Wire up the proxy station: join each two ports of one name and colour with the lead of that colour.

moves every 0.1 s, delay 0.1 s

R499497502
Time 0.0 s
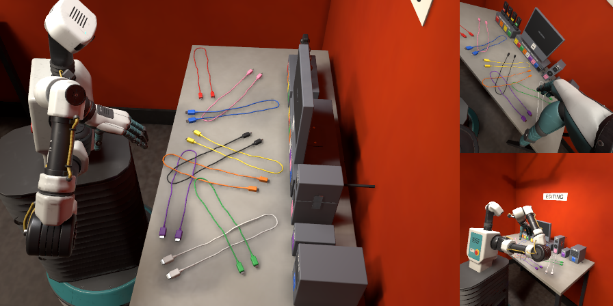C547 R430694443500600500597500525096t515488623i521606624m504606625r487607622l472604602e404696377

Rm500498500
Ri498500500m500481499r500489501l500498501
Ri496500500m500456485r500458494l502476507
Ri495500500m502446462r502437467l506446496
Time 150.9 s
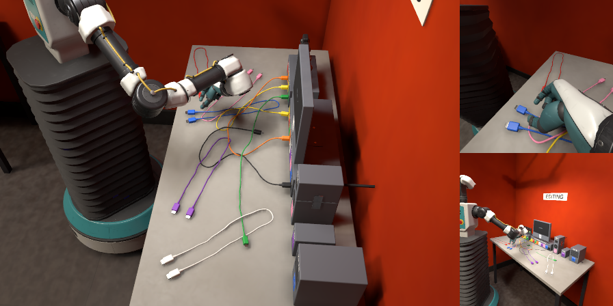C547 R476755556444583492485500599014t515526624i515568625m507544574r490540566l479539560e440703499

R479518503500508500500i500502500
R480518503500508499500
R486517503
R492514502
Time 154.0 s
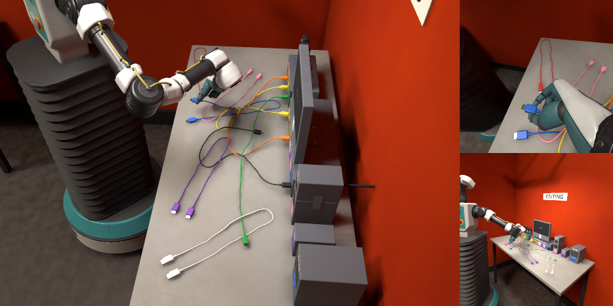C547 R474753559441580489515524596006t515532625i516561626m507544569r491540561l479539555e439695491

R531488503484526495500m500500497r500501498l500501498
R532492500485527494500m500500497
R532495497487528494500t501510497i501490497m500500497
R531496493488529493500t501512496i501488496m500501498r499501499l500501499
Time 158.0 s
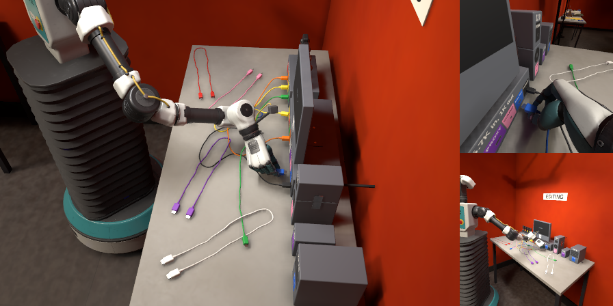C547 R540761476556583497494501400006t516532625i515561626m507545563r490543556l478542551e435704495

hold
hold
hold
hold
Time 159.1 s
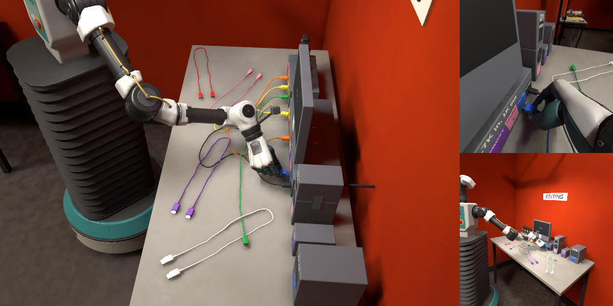C547 R541761475556583498496500400006t516532625i516561626m507545563r490543556l478542551e436704496

R498497500
R497497500
R498498500
R500498500
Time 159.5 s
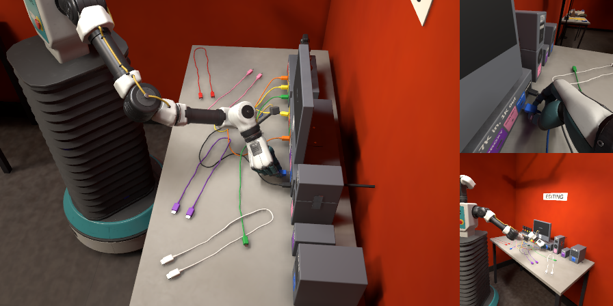C547 R541761474556583499497501400006t515532625i516561626m507545563r490543556l478542551e435703494

R502498501
R502498501
R502498501
R502498501
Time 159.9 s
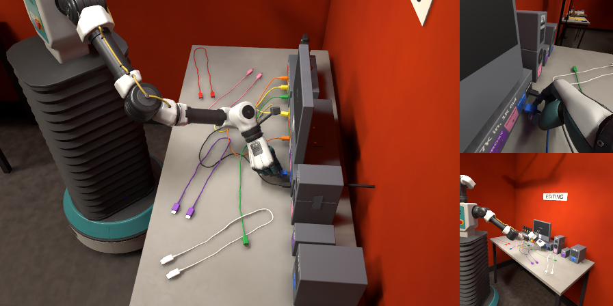C547 R541761474556583499497501400006t515532625i516561626m507545563r490543556l478542551e436703495

hold
hold
hold
R497497500
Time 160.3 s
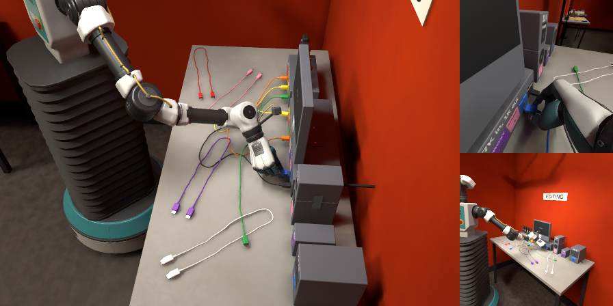C547 R542761474556583499497501400006t515532625i516561626m507545563r490543556l478542551e436704496

R494497500
R493498499
R494498498
hold
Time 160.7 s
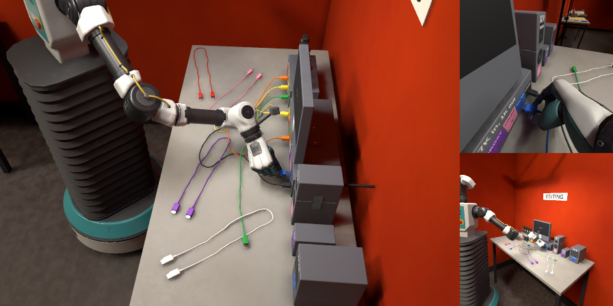C547 R540761474556583499497501400006t515532625i516561626m507545563r490543556l478542551e435703494

R500497500
R502498501
R503498501
R503498500
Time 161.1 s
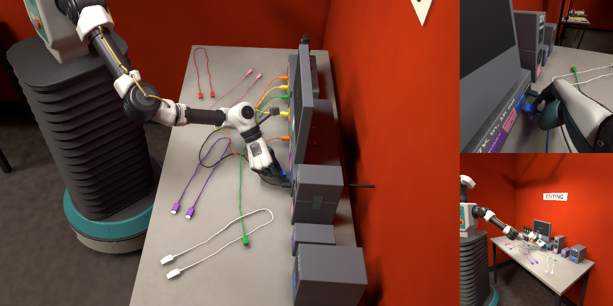C547 R541761473556583499497501400006t515532625i516561626m507545563r490543556l478542551e435702494

R503498500t500511496
hold
R500498501
hold
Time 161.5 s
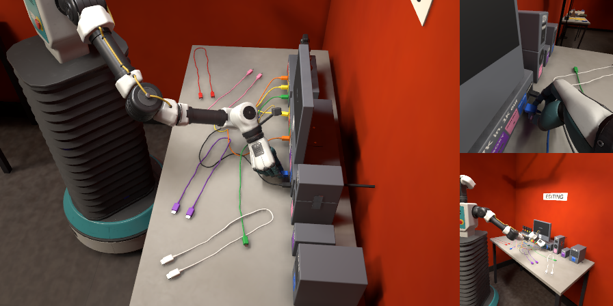C547 R542761473556583499497501400006t515532624i516561626m507545563r490543556l478542551e436703496

hold
R496498501
R494498501
R493498500
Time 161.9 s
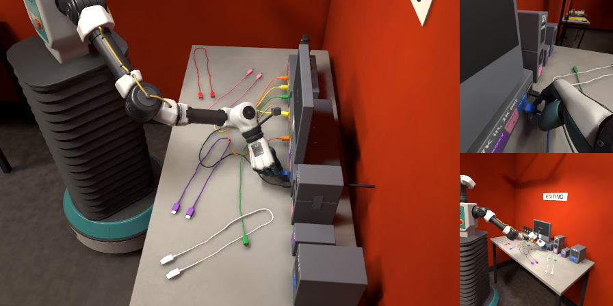C547 R542761474556583499497501400006t515532624i516561626m507545563r490543556l478542551e436703496

R494497499
hold
hold
hold
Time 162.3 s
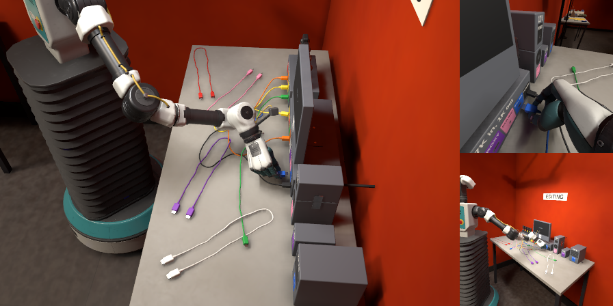C547 R540760473556583499497501400006t515532624i516561626m507545563r490543556l478542551e435702493

R499498500499504500500
R499498499499507500500
R501499500
R502499501500502500500
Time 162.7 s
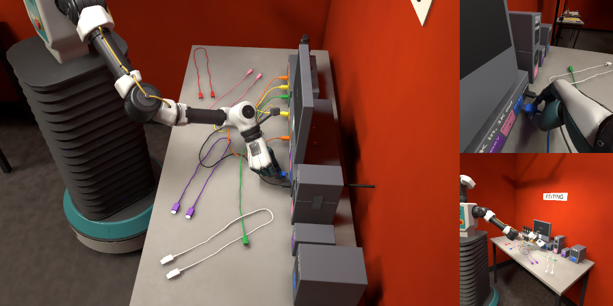C547 R540760473556583495491500400006t515532624i516561626m507545563r490543556l478542551e436703495

R502498500
R502497500
R502498500
R502498501
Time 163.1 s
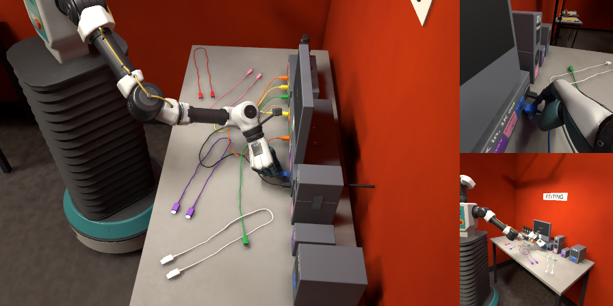C547 R541761472556583495491500400006t515532624i516561626m507545563r490543556l478542551e437705498

R502498501
R502498501
hold
Rt502512497i501489497
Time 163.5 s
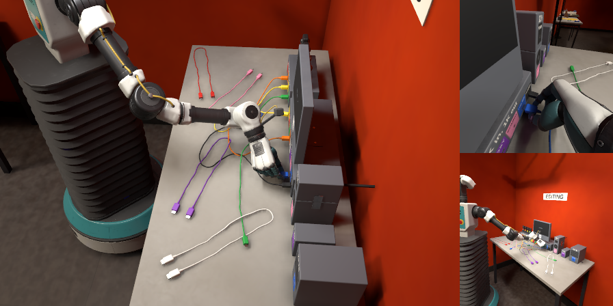C547 R542761473555583495490500400006t515532624i516561626m507545563r490543556l478542551e438705499

Rt502514496i501487496
Rt502516495i502485495
Rt503518494i503483494
Rt503521493i504480493
R501497501t503522492
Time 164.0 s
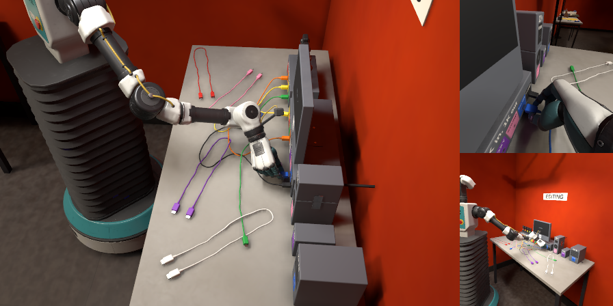C547 R542761473555583495490500400005t515532624i515561626m507545563r490543556l478542551e438706500

R502497501
Ri502479492
Rt503520493
hold
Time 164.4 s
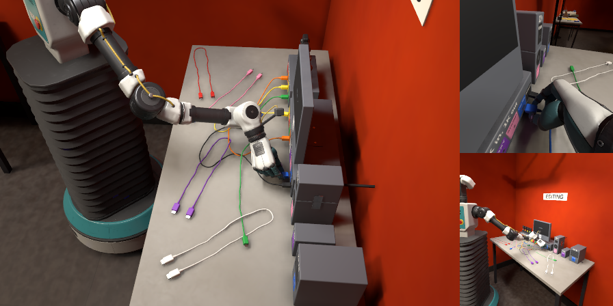C547 R543761472555583495490500400004t515534624i517562626m507545563r490543556l478542551e438706500

hold
hold
hold
R502498502500501499500t505524491i504475490
